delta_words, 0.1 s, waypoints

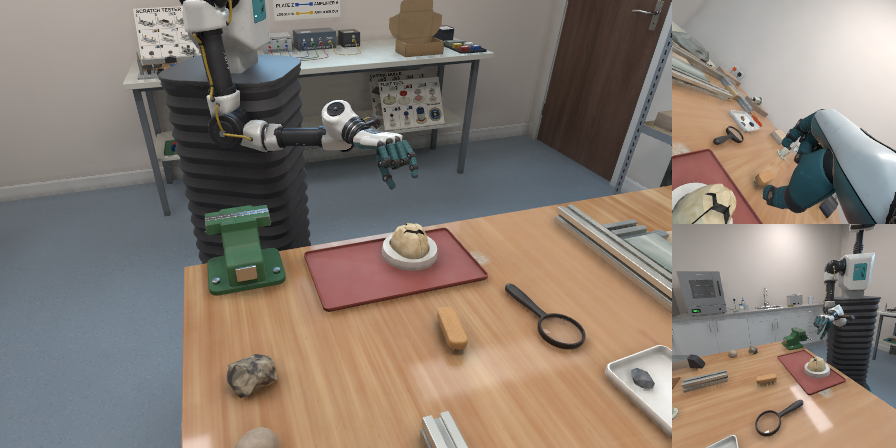R 141 463 921, 35 76 -55, 59 -63 -50, 35, tips 15 12 125, 15 81 126, 6 43 74, -10 40 66, -21 39 60. Base. Camera 660, -1 54 84, 100 2 0

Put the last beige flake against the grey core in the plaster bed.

done
